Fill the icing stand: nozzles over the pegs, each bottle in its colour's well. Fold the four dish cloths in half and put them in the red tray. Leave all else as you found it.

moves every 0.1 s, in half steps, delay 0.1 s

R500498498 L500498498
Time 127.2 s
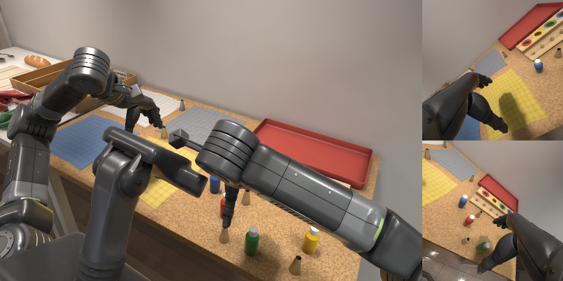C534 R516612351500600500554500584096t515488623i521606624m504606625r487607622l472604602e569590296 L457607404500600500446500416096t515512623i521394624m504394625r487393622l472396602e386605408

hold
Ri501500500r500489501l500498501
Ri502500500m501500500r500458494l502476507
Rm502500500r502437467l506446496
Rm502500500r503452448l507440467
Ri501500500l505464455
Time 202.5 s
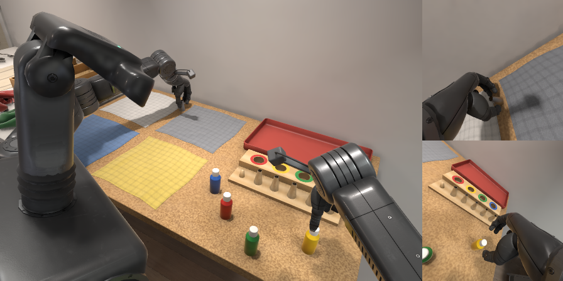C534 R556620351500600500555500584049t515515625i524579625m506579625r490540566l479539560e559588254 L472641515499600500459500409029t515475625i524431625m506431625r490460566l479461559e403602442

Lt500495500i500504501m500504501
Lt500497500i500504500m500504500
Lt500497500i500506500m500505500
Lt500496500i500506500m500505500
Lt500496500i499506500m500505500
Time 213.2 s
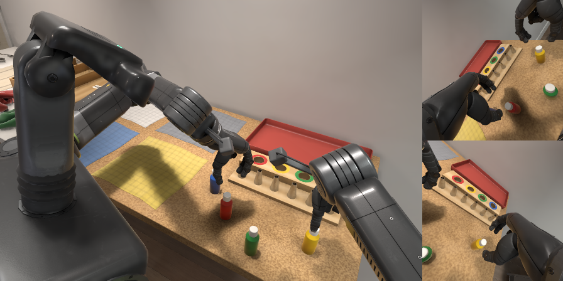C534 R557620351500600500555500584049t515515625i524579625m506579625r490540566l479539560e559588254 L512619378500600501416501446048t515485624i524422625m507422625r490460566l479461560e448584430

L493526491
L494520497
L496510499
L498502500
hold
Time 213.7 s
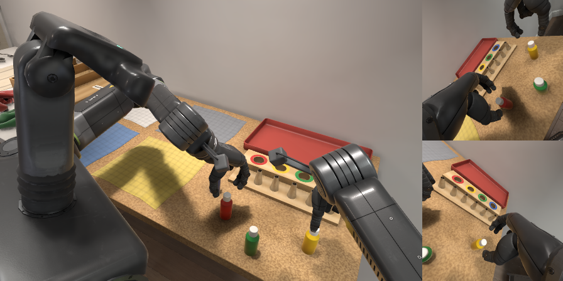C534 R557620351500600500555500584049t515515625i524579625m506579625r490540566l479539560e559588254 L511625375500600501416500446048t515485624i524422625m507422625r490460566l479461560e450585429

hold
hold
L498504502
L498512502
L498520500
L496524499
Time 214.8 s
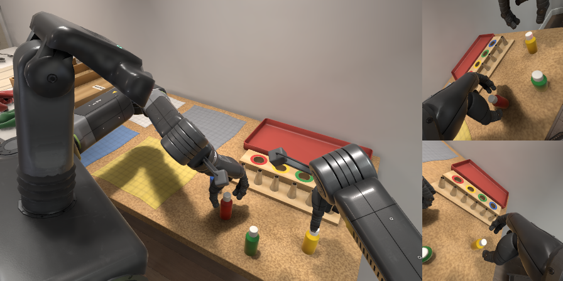C534 R557620351500600500555500584049t515515625i524579625m506579625r490540566l479539560e559588254 L511634375500600501416500446048t515485624i524422625m507422625r490460566l479461560e450591430

L498512502
L498506502
hold
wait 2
Lt500494500i500505500m500505500
hold
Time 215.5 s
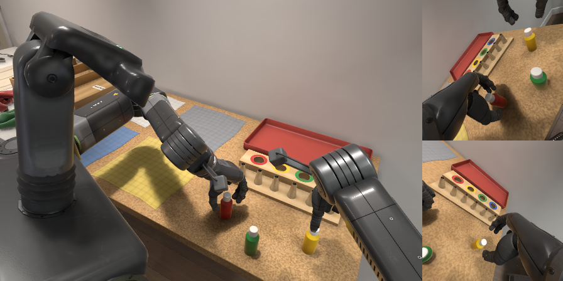C534 R557620351500600500555500584049t515515625i524579625m506579625r490540566l479539560e559588254 L511636375500600501416500446048t515485624i524422625m507422625r490460566l479461560e450593430

Li500504500m500505500
Lt500496500i500504500m500505500
Lt500496500i500504500m500505500
Lt500496500i500504500m500505500
Lt500496500i500504500m500505500
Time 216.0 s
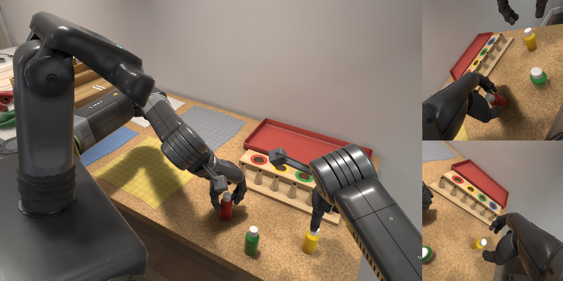C534 R557620351500600500555500584049t515515625i524579625m506579625r490540566l479539560e559588254 L511636375500600501416500446032t515477624i524429625m507430625r490460566l479461560e450593430

Lt500496500i500504500m500505500
Lt500496500i500504500m500503500
L498498500t500501500i500504500m500500499
Lt500498499i499500500m499502499
Lt501491498i499502499m499505498r500500499l500500499
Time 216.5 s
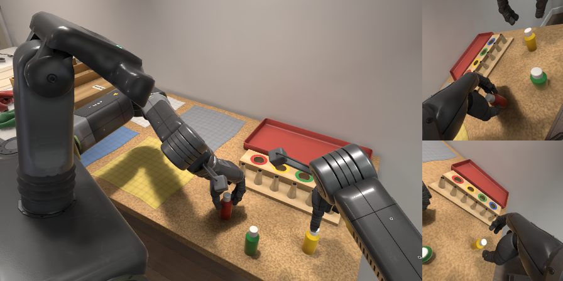C534 R557620351500600500555500584049t515515625i524579625m506579625r490540566l479539560e559588254 L511636375500600501416500446025t515475625i524434625m507434626r490460566l479461560e450593430

Lt501484496i499505498m499508497r500500497l501500497
Lt501484496i500506498m500508497
Li500507498r500500497l501499497
Lt501485496m500508497r500500497l501500497
Ll500500498
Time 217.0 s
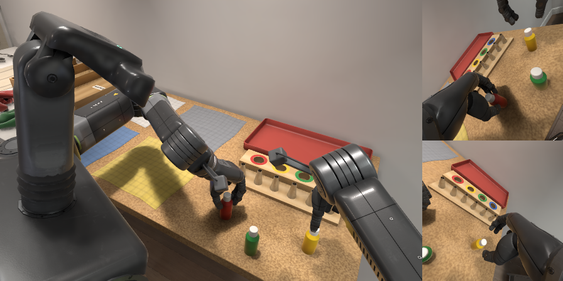C534 R557620351500600500555500584049t515515625i524579625m506579625r490540566l479539560e559588254 L511636375500600501416500446023t515473624i524435625m506435625r490460563l479461557e450593430

Lt501484496r500500497l500500498
Lm500509497l500500498
L498496500t501483495r500499497l500499498
L498488500l500499498
L498478502
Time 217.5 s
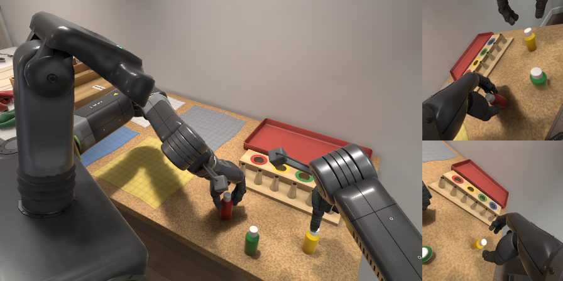C534 R557620351500600500555500584049t515515625i524579625m506579625r490540566l479539560e559588254 L511636375500600501416500446022t515472624i524435625m507435625r491459558l479460553e450593430

L498466502i498507498r499499499l500499499
L498458502e496472499
L500448502e494466501
L503442509r500499499l500499499
L510442524
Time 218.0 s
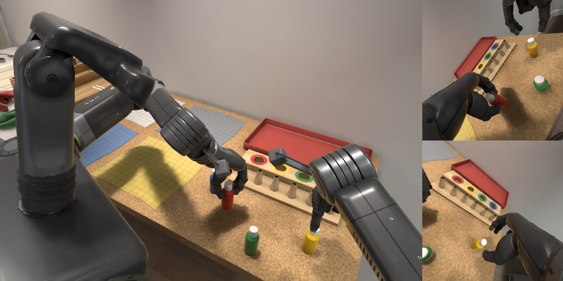C534 R557620351500600500555500584049t515515625i524579625m506579625r490540566l479539560e559588254 L511626375500600501416500446022t515472624i523435625m507435625r490458557l478459551e450587430

L519448542500498500500
L531466560
L537482569500496500500
L538494575
L538496575500496500500e482508511
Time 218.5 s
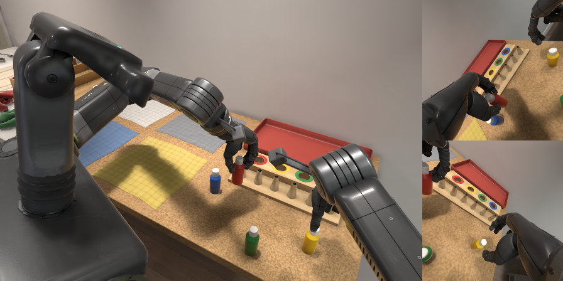C534 R557620351500600500555500584049t515515625i524579625m506579625r490540566l479539560e559588254 L519617389499600500417500444022t515472624i523435625m507435625r490457556l478458551e445584432

L538498575500496498500e487506508
L541496574500496498500e491504505
L541496574500496498500
L539496573500496498500
L537500569
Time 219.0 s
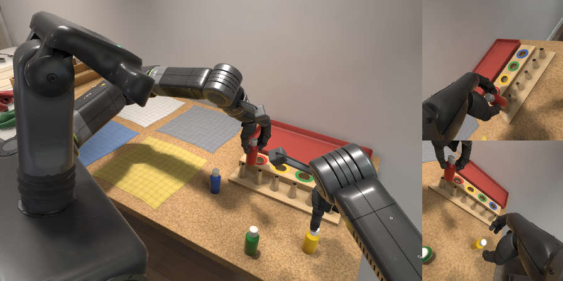C534 R556620351500600500555500584049t515515625i524579625m506579625r490540566l479539560e559588254 L530617408499600500419500442022t515472624i523435625m507435625r490457556l478458551e442585433

L534502564500498498500
L527510555500496498500
L521522542
L512530524t500484495
L504532511
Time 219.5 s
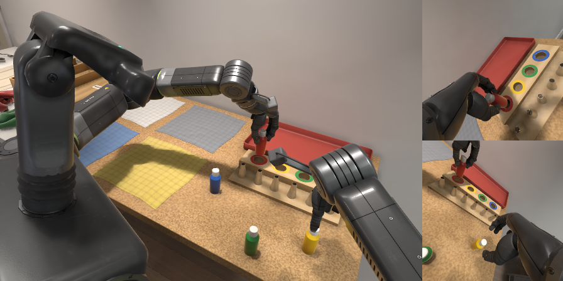C534 R557620351500600500555500584049t515515625i524579625m506579625r490540566l479539560e559588254 L538621422500600500420500440022t515472624i523435625m507435625r490457556l478458551e444589433

L499526504
L498520500
hold
hold
hold
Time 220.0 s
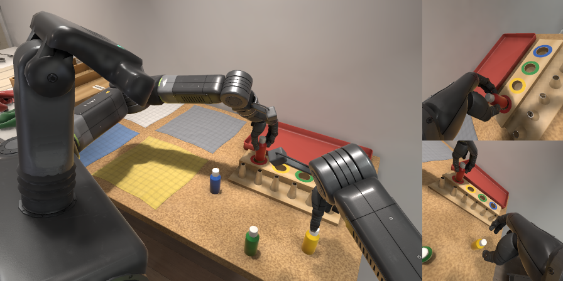C534 R557620351500600500555500584049t515515625i524579625m506579625r490540566l479539560e559588254 L538626423500600500420500440022t515472624i523435625m507435625r490457556l478458551e444592434

L496500499
L494504501e498496502
L496508501
L496506501
L496508499
L496512499
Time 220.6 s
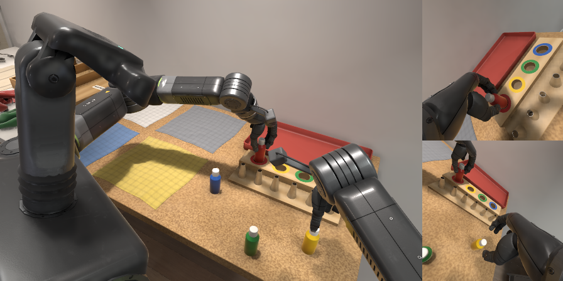C534 R557620351500600500555500584049t515515625i524579625m506579625r490540566l479539560e559588254 L538628423500600500420500440022t515472624i523435625m507435625r490457556l478458551e443592434

L498514500
L498512500
L498510500
L498510500
L498508500
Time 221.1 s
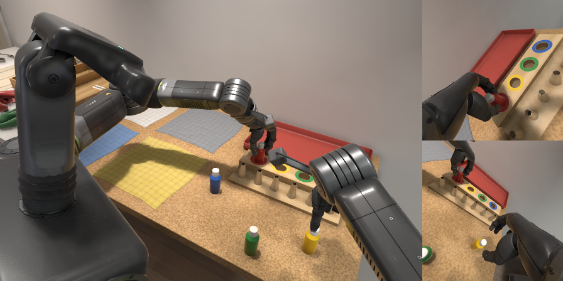C534 R557620351500600500555500584049t515515625i524579625m506579625r490540566l479539560e559588254 L538632423500600500420500440022t515472624i523435625m507435625r490457556l478458551e443594434

L498506500
hold
hold
hold
Lt500492498i500504499m500505499
Lt500499500i500501500m500501500
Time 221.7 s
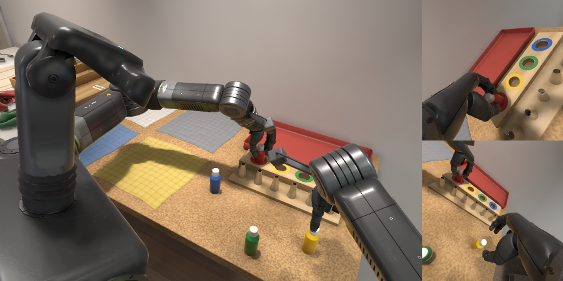C534 R556620351500600500555500584049t515515625i524579625m506579625r490540566l479539560e559588254 L538633423500600500420500440022t515472624i523435625m507435625r490457556l478458551e443595434

Lt500501500i500499500m500499500
Lt500501500i500498500m500498500
Lt500501500i500497500m500498500
Lt500502500i500497500m500497500
Lt500508500i500492500m500491499r500500503l500502503
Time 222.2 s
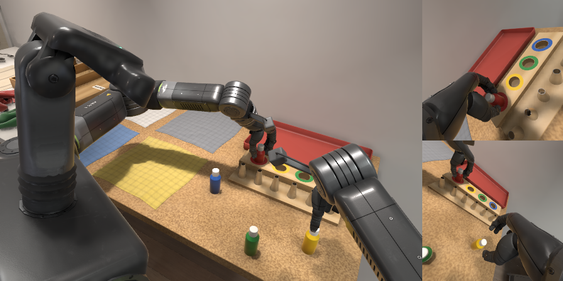C534 R557620351500600500555500584049t515515625i524579625m506579625r490540566l479539560e559588254 L538633423500600500420500440027t514475624i524432625m507432626r490457556l478458551e443595434

Lr500501504l500501503
Lr500503504l501502506
Lt501502500r500502505l501501504
Li500499500r500501505l500500503
Lr500499503l500500502
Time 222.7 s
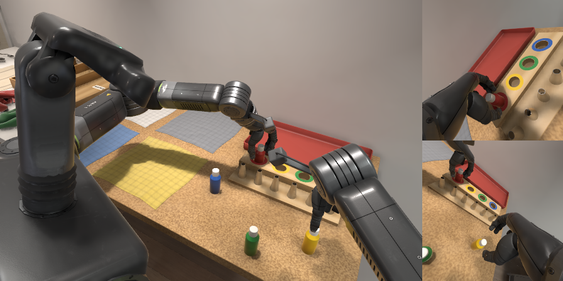C534 R557620351500600500555500584049t515515625i524579625m506579625r490540566l479539560e559588254 L538633423500600500420500440043t515482624i524425625m507423625r490460561l479460556e443595434

Lr500500502
Lr500500502
Ll500500501
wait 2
L496486499
L496472499
